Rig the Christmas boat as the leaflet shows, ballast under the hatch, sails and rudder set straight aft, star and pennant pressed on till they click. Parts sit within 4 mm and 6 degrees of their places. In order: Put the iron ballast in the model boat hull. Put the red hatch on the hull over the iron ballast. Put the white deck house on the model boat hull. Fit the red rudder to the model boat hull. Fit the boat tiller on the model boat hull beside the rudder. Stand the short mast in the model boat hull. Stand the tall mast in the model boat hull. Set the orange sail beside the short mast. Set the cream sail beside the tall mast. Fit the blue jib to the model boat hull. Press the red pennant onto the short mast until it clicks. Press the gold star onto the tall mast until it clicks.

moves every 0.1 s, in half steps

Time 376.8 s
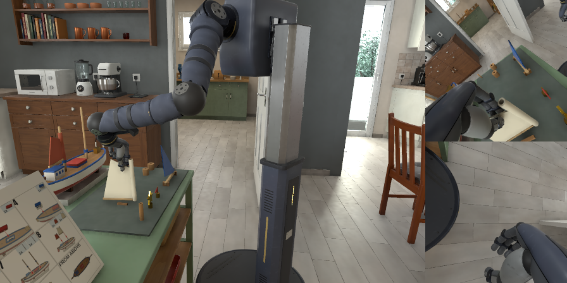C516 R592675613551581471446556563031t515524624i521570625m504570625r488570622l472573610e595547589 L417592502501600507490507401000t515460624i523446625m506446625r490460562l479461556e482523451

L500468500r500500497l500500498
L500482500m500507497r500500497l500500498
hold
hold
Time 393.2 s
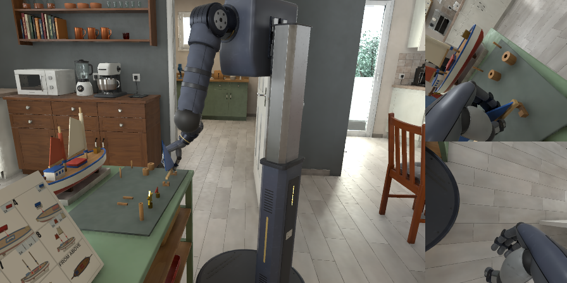C516 R592675613551581471446556563031t515524624i521570625m504570625r488570622l472573610e595547589 L454617563496597474599500485005t516464624i521444625m504445626r488449621l472448609e478546494

hold
hold
Lt501484494
L486494496500498500500
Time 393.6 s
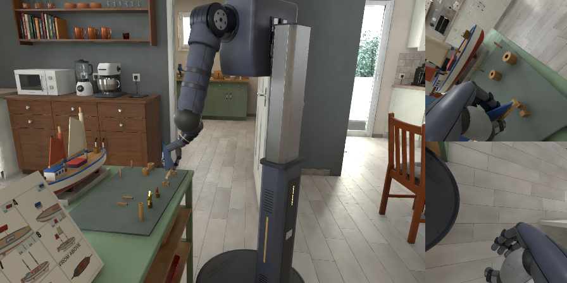C516 R592675613551581471446556563031t515524624i521570625m504570625r488570622l472573610e595547589 L454617563496597474599500485005t516464624i521444625m504445626r488449621l472448609e478546494

L464486486500494500500
L439476471498492501500
L417470461497490500500
L406466457499488498500m500506497r500500501
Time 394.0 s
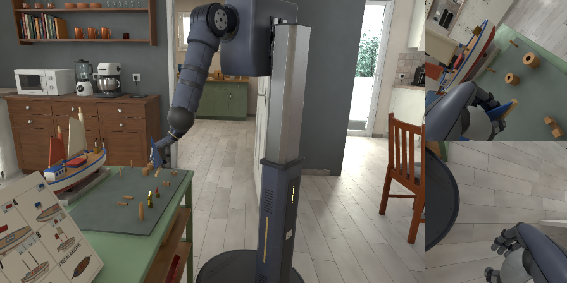C516 R592675613551581471446556563031t515524624i521570625m504570625r488570622l472573610e595547589 L439611557498596473600500491005t516464624i522444625m504444626r488449621l472448609e473544490

L403462457500486500500e450476472
L403462457500486500500e450472475
L400462456498486501500r500503498
L403462457498488501500
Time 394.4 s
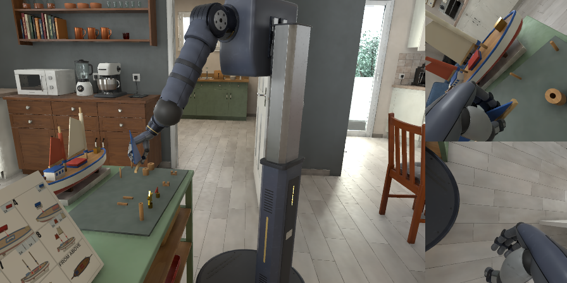C516 R592675613551581471446556563031t515524624i521570625m504570625r488570622l472573610e595547589 L418603547501596473600500502005t516464624i522444625m503445625r487449621l472448609e463538484

L407464458497488500500
L422470464499490498500
L444478474500492500500t500484494r501500500
L467488483
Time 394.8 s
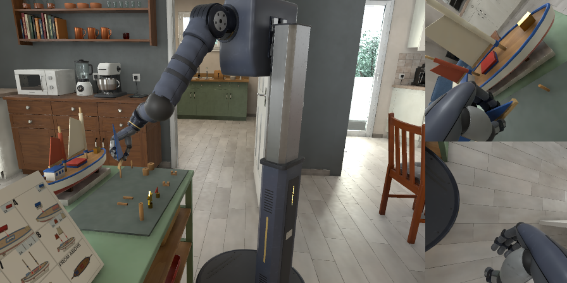C516 R592675613551581471446556563031t515524624i521570625m504570625r488570622l472573610e595547589 L403598541503596472600499508005t516464624i522444625m503445625r488450621l472448609e457534482

L486494493
hold
hold
B500500499
B500500492
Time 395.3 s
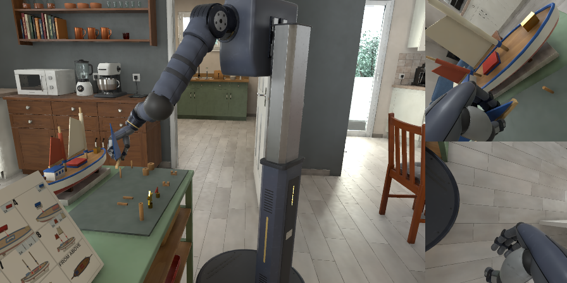C516 R592675613551581471446556563031t515524624i521570625m504570625r488570622l472573610e595547589 L402597540503596472600500508005t516464624i522444625m503445625r488449621l472448609e456534482

B500500479
L500500503 B500500464
L501498504 B500500451
R503500500 B500500440
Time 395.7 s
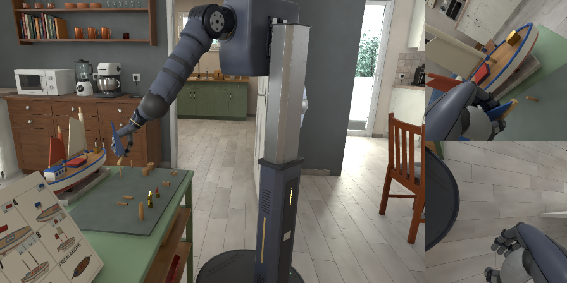C516 R599675609548581467452556567031t515524624i521570625m504570625r488570622l472573610e599547584 L403598554500596472600500499005t516464624i522444625m503445625r488449621l472448609e451534491

B500500432
L501500502 B500500428
Li499511496r499500500 B500500426
B500500428
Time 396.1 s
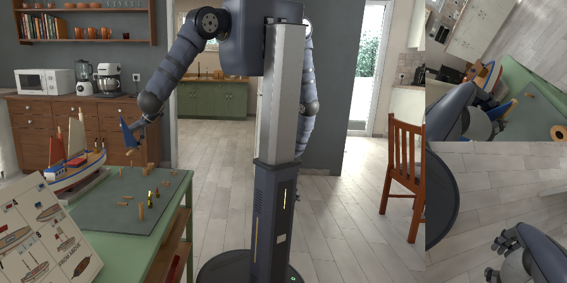C516 R613675596540581457467556576031t515524624i521570625m504570625r488570622l472573610e608547572 L410598584494596473598500478005t516464624i522444625m503445625r488449621l472448609e443534512

B500500432
B500500440
B500500451
L499500498 B500500464
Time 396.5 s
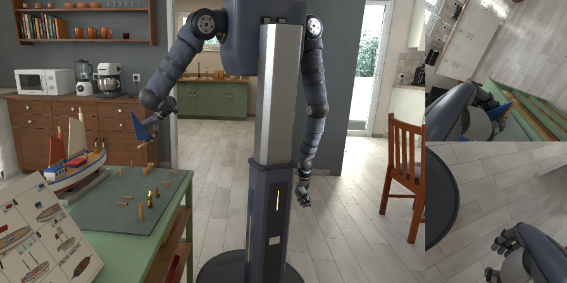C516 R623675583531581451481556581031t515524624i521570625m504570625r488570622l472573610e614547561 L421597608489596474592500461005t516464624i522444625m503445625r487449621l472448609e441534532

B500500478
R498500501 L497500497
hold
hold
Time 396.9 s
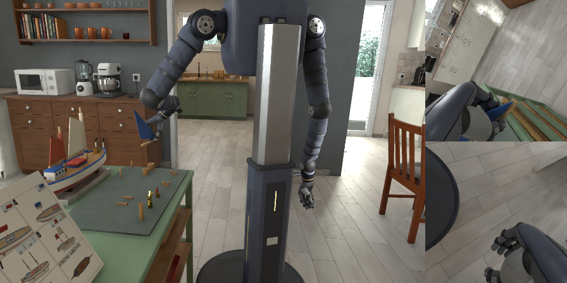C516 R624675581529581450484556582031t515524624i521570625m504570625r488570622l472573610e614547558 L424598613488596475590500457005t516464624i522444625m503445625r487449621l472448609e440534536

hold
hold
L480490501500498500500
L456478503500494500500
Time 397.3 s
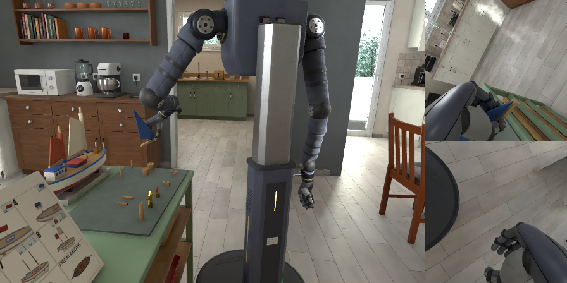C516 R624675581529581450484556581031t515524624i521570625m504570625r488570622l472573610e614547558 L422597613489596475591500458005t516464624i522444625m503445625r487449621l472448609e440533535

L431470506500490500500
L417472507498490501500t499484494m501506497
L406476509498488501500
L401482510500488500500
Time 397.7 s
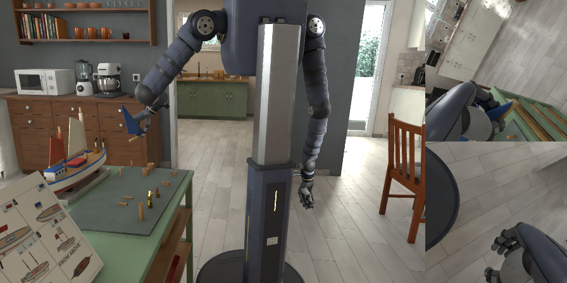C516 R624675581529581450484556581031t515524624i521570625m504570625r488570622l472573610e614547558 L405591614490596473594500465005t516464624i522444625m504445625r487449621l472448609e435530538

L400490509500488500500
L400498509500488503500e481480537
L401510510500488503500e485484547
L403520509498488501500
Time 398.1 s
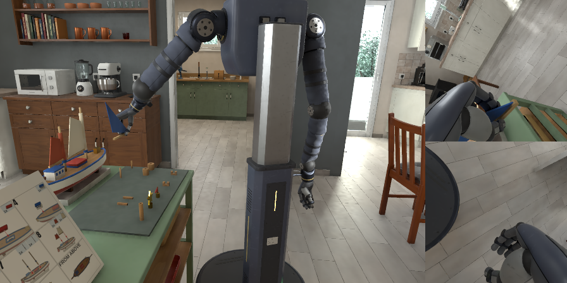C516 R624675581529581450484556581031t515524624i521570625m504570625r488570622l472573610e614547558 L384591617492596472596500474005t515464624i522444625m504445625r487449621l472448609e431526547

L413530508500490500500
L426536505501492502500
L454534495500494503500
L478528487
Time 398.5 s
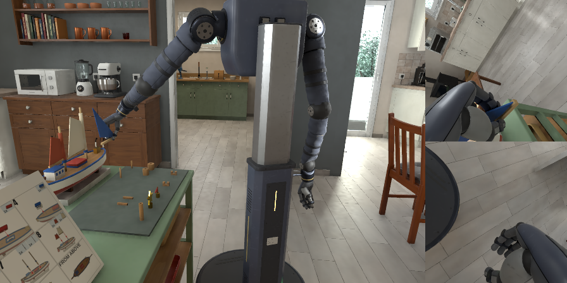C516 R624675581529581450484556581031t515524624i521570625m504570625r488570622l472573610e614547558 L368598617495596471598499480005t515464624i522444625m504445625r487449622l472448609e432524559

L492516488
hold
hold
hold
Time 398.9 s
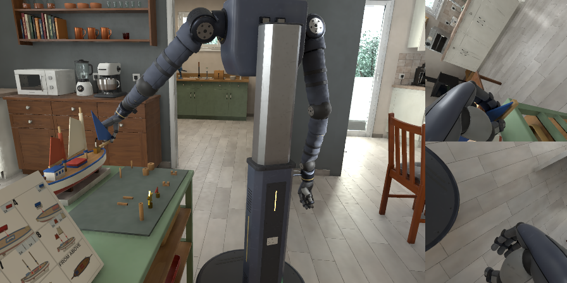C516 R624675581529581450484556581031t515524624i521570625m504570625r488570622l472573610e614547558 L367600616494596471598500480005t515464624i522444625m504445625r487449622l472448609e432524559

L500504494501500502500
L500506487503500503500
L500504484
L500502487
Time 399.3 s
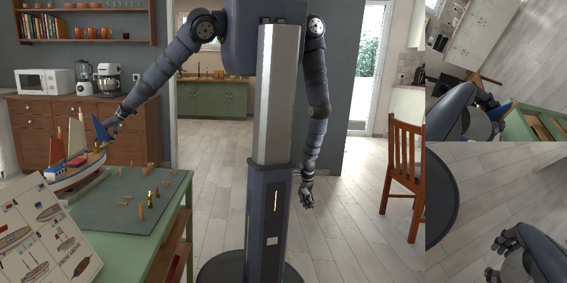C516 R624675581529581450484556581031t515524624i521570625m504570625r488570622l472573610e614547558 L367601614493596472598502480005t515464624i522444625m504445625r487449622l472448609e432525556

L498502488
L499500490
L500500494
hold
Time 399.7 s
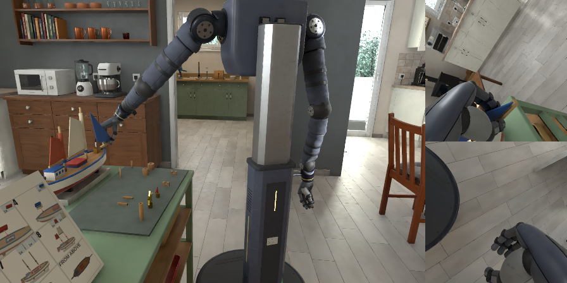C516 R624675581529581450484556581031t515524624i521570625m504570625r488570622l472573610e614547558 L367601612493596472598502480005t515464624i522444625m504445625r487449622l472448609e431525554

hold
hold
L498500491
L497498481
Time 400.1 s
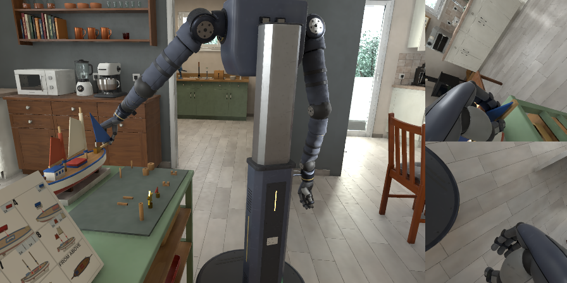C516 R624675581529581450484556581031t515524624i521570625m504570625r488570622l472573610e614547558 L366601610493596472598502480005t515464624i522444625m504445625r487449622l472448609e431525553

L496498477
L496500477
L497500479
L497500481
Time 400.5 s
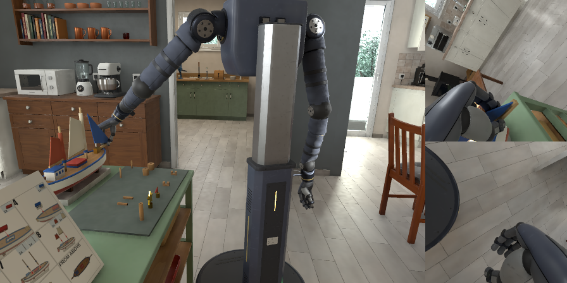C516 R624675581529581450484556581031t515524624i521570625m504570625r488570622l472573610e614547558 L366601606493596472598502480005t515464624i522444625m504445625r487449622l472448609e430525549

L498498488
hold
hold
hold
Lt500492498i499506498m500503499
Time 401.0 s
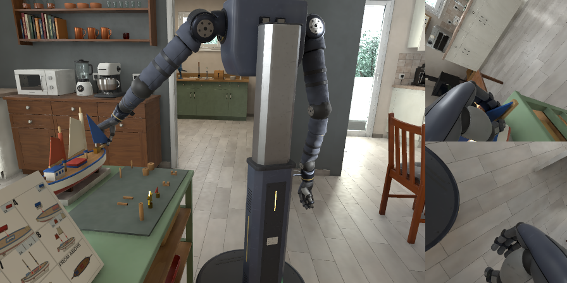C516 R624675581529581450484556581031t515524624i521570625m504570625r488570622l472573610e614547558 L365601605493596472598502480005t516464624i522444625m504445625r487449622l472448609e430525547

Lt499500500i500501500m500501500
Lt500501500i500498500m500498500r500498500l500498500
Lt500502500i500497500m500497500r500497500l500497500
Lt500503500i500496500m500496500r500495500l500495500
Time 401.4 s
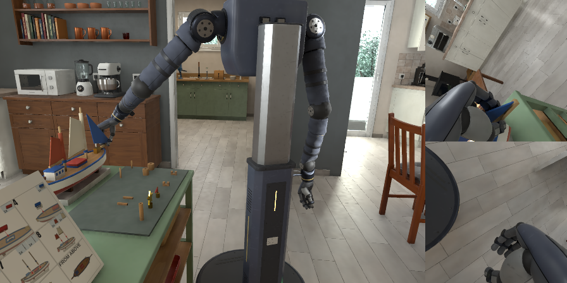C516 R624675581529581450484556581031t515524624i521570625m504570625r488570622l472573610e614547558 L365601605493596472598502480010t516467624i521442626m504442626r487447621l472446609e430525547

L500500500t500508500i500491500m500491500r500489500l499490500
Li500491500m500490500r500485500l500488500
hold
Lr500494500l501492500
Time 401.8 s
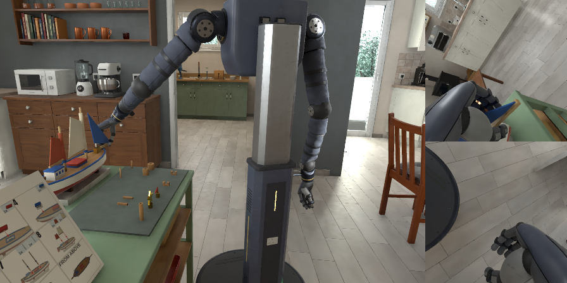C516 R624675581529581450484556581031t515524624i521570625m504570625r488570622l472573610e614547558 L365601605493596472598502480027t516474624i521433626m504432626r487432621l472434609e430525547

L501500502t499501500
hold
hold
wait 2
L501478504
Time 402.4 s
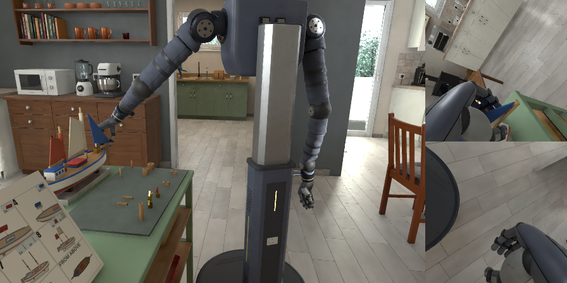C516 R624675581529581450484556581031t515524624i521570625m504570625r488570622l472573610e614547558 L366601605493596472598502480028t515475624i521432626m504432626r487431621l473430609e430525547

L501454510
L502442514
L503440516
L502438514502510499500e478474480
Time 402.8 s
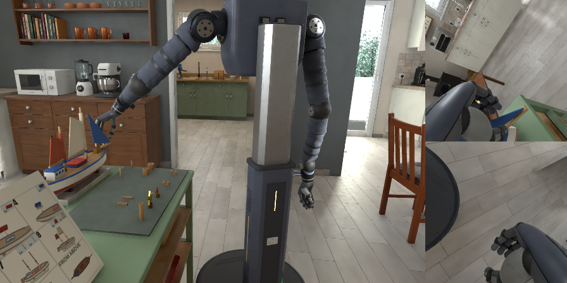C516 R624675581529581450484556581031t515524624i521570625m504570625r488570622l472573610e614547558 L366590608493596472598502480028t515475624i521432626m504432626r487431621l473430609e427522545

L503438510503522497500
L513448502503530495500
L530460498502536493500
L564478495502536493500
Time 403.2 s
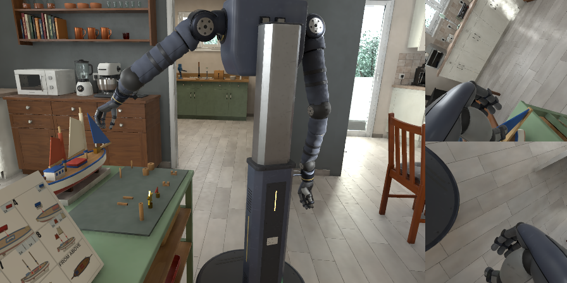C516 R624675581529581450484556581031t515524624i521570625m504570625r488570622l472573610e614547558 L369579609490597476592500460028t515475624i521432626m504432626r487431621l473430609e422515535

L595492495504536492500
L610500493504534492500
L611502495504534492500
L610508493504536492500e498480460
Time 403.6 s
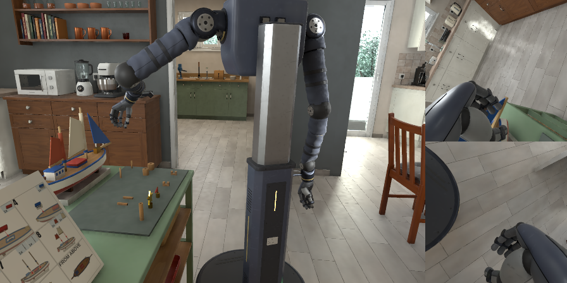C516 R624675581529581450484556581031t515524624i521570625m504570625r488570622l472573610e614547558 L391578608489598481578497438028t515475624i521432626m504432626r487431621l473430609e422512523

L605516494504536492500e500484466
L594526494503536495500e505494472
L581532494503534495500e507500478
L560528496502526493500
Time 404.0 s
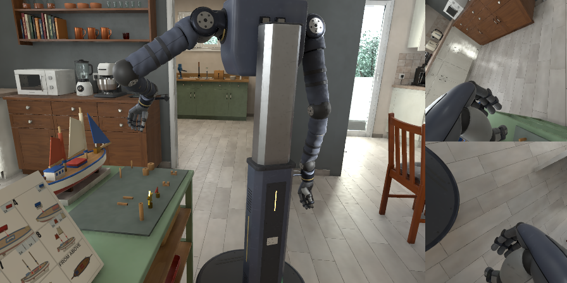C516 R624675581529581450484556581031t515524624i521570625m504570625r488570622l472573610e614547558 L411583607489598486559496419028t515475624i521432626m504432626r487431621l473430609e422510516

L540520498500516494500
L518510500500508497500
L506504500
hold
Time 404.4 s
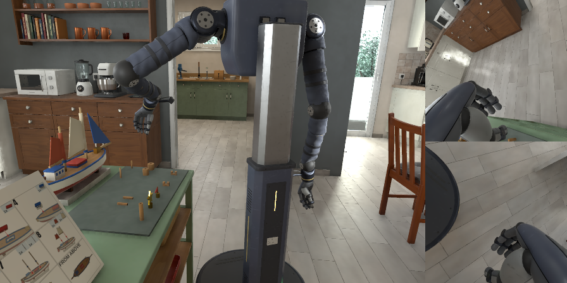C516 R624675581529581450484556581031t515524624i521570625m504570625r488570622l472573610e614547558 L416585607490599487552495415028t515475624i521432626m504432626r487431621l473430609e423510516

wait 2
Lt500504501i500494501m500498500r500501500
Lt500515502i501482502m500488501r501512493l501505499
Lt500528501i502472501m501475502r502526476l505523488
Lt500531498i502472498m502469500r503527455l507532469
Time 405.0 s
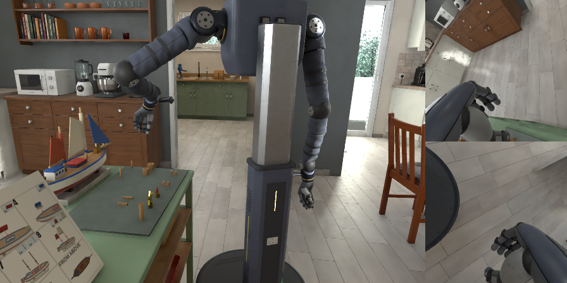C516 R624675581529581450484556581031t515524624i521570625m504570625r488570622l472573610e614547558 L416585607490599487553494415057t515489627i522414628m504419627r488446612l474439607e423510516

Lt501523496i501481497m502474498r502516458l504522458
Li501490497r501503474l501508468
Lr500497490l500500482
Lr500499495
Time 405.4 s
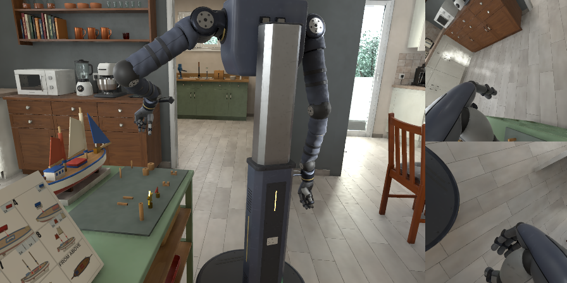C516 R624675581529581450484556581031t515524624i521570625m504570625r488570622l472573610e614547558 L416585607490599487553494415096t515512623i524395624m506394625r490460570l479461564e423510516

Li500499500r500500498l501500498
Lr500500498l500500498
hold
hold
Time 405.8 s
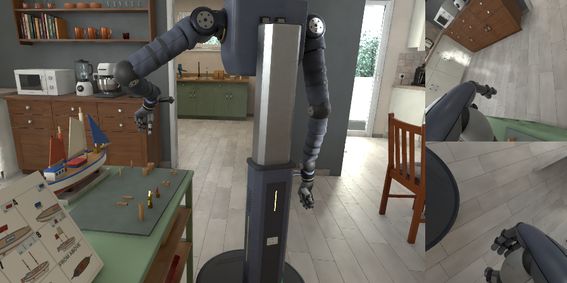C516 R624675581529581450484556581031t515524624i521570625m504570625r488570622l472573610e614547558 L416585607490599487553494415096t516512623i524394624m506394625r490460567l479461560e423510516

B500500505
B500500515
B500500527
L500500497 B500500537
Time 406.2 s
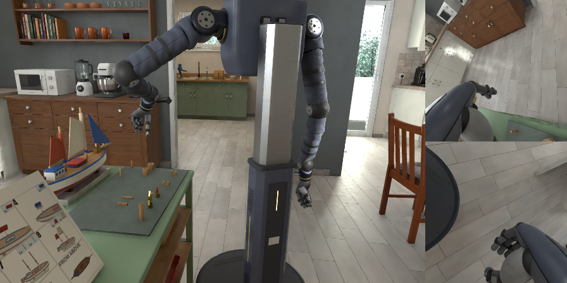C516 R622675585532581451480556580031t515524624i521570625m504570625r488570622l472573610e613547561 L413585599491599487557494418096t516512623i524394624m506394625r490460566l479461560e424510511

L499500496 B500500545
R498500501 B500500554
B500500561
B500500568
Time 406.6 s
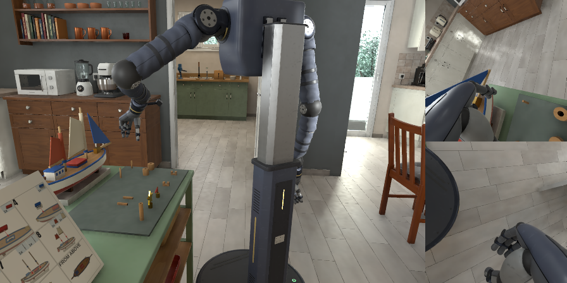C516 R613675597540581457467556576031t515524624i521570625m504570625r488570622l472573610e609547571 L405585576493599486570494429096t516512623i524394624m506394625r490460566l479461560e429510492

L499500498 B500500573
B500500577
B500500580
L502500499 B500500581
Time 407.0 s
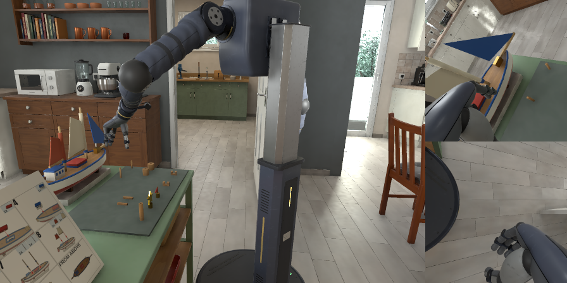C516 R597675610548581468450556566031t515524624i521570625m504570625r488570622l472573610e600547584 L399585542497599484584494447096t516512623i524394624m506394625r490460566l479461560e443510466

B500500581
B500500580
B500500578
B500500573
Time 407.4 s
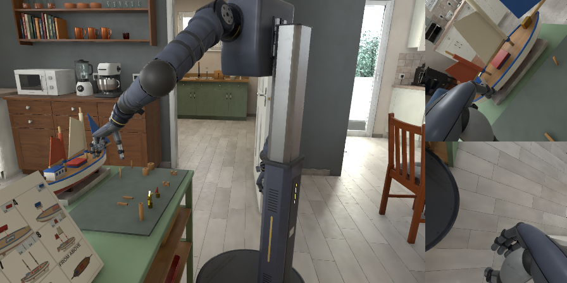C516 R579675619555581480436556553031t515524624i521570625m504570625r488570622l472573610e587547595 L403585507500599484595494468096t516512623i524394624m506394625r490460566l479461560e463510443

B500500568
B500500561
L500500503 B500500554
B500500545
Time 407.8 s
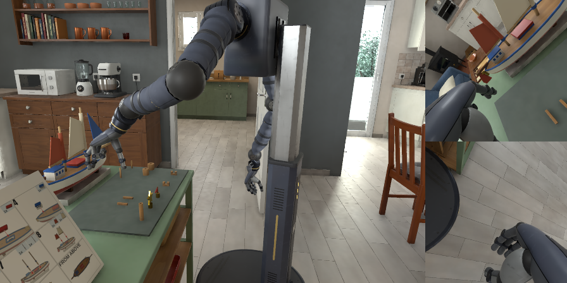C516 R564675624557581490428556541031t515524624i521570625m504570625r488570622l472573610e576547601 L410585482503599484599494485096t516512623i524394624m506394625r490460566l479461560e482510429

B500500536
B500500526
L500500503 B500500516
R503500500
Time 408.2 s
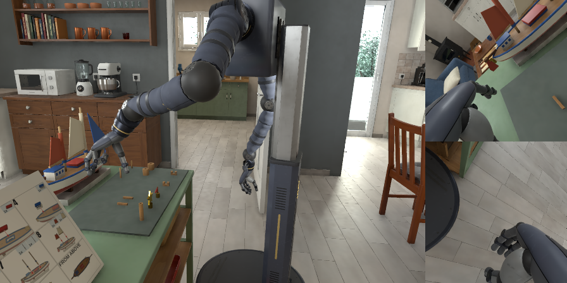C516 R558675625558581494425556536031t515524624i521570625m504570625r488570622l472573610e571547603 L414586473504599485600495492096t516512623i524394624m506394625r490460566l479461560e491510424

hold
hold
hold
hold
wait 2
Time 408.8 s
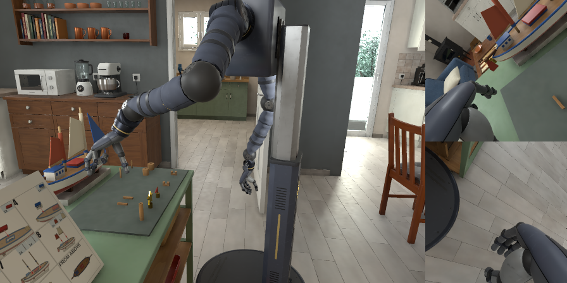C516 R559675625558581494425556536031t515524624i521570625m504570625r488570622l472573610e571547603 L414585473504599485599494492096t516512623i524394624m506394625r490460566l479461560e491510424

hold
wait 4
L513510515503508500500t499489502i500504501m500505500
L526522533504520499500t499482502i500512501m500512500
L539532546504528499500t500483501i500513500m500512500
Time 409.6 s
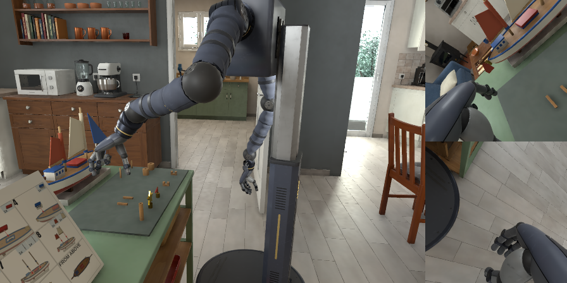C516 R559675625558581494425556536031t515524624i521570625m504570625r488570622l472573610e571547603 L417588476504599486599494485088t515503624i524400626m506399625r490460566l479461560e492511424

L545536556506534500500t500488500i500511500m500512500
L550542562507538499500t500488500i500511500m500512500
L552544564509538498500t500484500i500513500m500512500
L549542564509538498500t500485500i500512500m500512500
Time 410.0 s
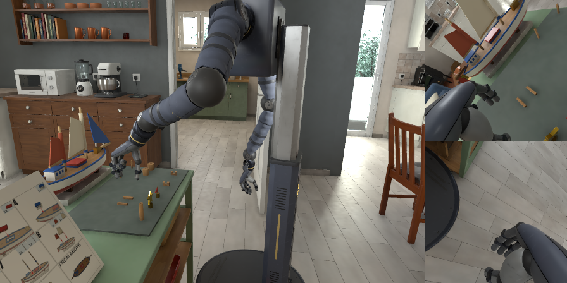C516 R559675625558581494425556536031t515524624i521570625m504570625r488570622l472573610e571547603 L427596489501599490591495459055t515486625i524416625m506415625r490460566l479461560e494514426

L549542564510538499500t500489500i500512500m500512500
L550542565510538499500t500492500i500512500m500512500
L550542562507538499500t500498500i500511500m500512500
L549540561507536499500t500497500i500506500m500505500
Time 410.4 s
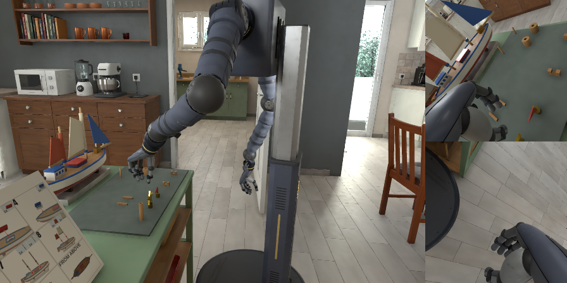C516 R559675625558581494425556536031t515524624i521570625m504570625r488570622l472573610e571547603 L438606503500600496576497435028t515474625i524431625m506430625r490460566l479461560e494518429

L544538555507534499500i500503500m500505500
L535528544506526498500t500495499i500502499m500501499r500500499l500500499
L522518529504518499500t500499500i500501500m500502500
L512510514
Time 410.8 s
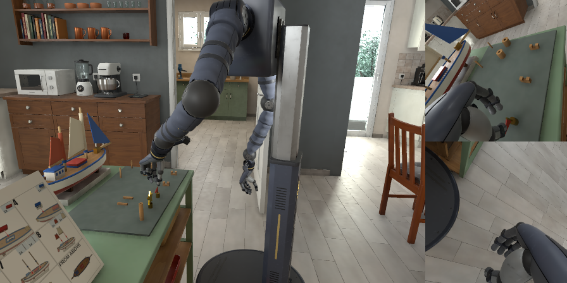C516 R559675625558581494425556536031t515524624i521570625m504570625r488570622l472573610e571547603 L445612513500600499561500421021t515471624i524435625m506434625r490460566l478461559e491521433

Ll501500500
hold
hold
hold
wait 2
